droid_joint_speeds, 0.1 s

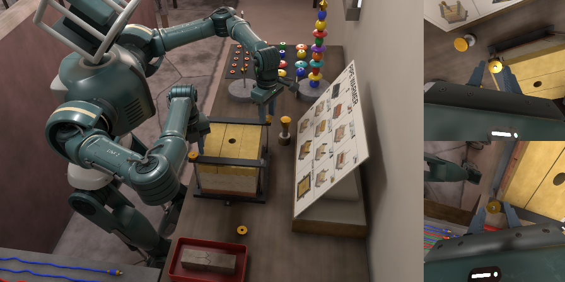R joints 103 34 -92 131 -79 87 153, 296 -86 164, 0 0 -100, 83 55 0, 40. L joints 98 28 -92 88 -84 91 -151, 498 107 165, 1 0 -100, -51 -86 0, 40. Torso joints 367. Base. Camera 572 -861 955, -20 71 -68, 98 19 -9

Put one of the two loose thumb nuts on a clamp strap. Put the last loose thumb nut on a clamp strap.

[0.05, 0.18, 0.14, -0.13, 0.15, 0.17, -0.78, 0.63, 0.11, 0.22, 0.07, 0.28, 0.09, 0.11, 0.22, 0.64, 0.000, 0.000, 0.000, 0.00]
